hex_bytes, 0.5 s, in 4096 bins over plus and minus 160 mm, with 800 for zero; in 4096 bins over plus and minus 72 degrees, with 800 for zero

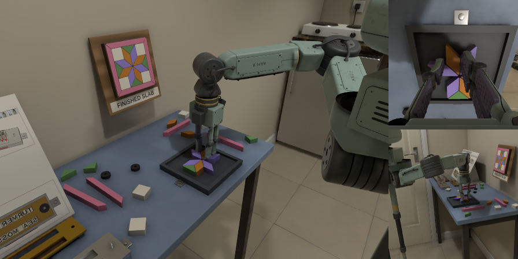R 39 438 680, 0 100 0, 78 0 -62, 31. Base. Camera 486, 1 48 88, 100 -2 0

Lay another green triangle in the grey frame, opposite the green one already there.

780791784800800800B35800800800
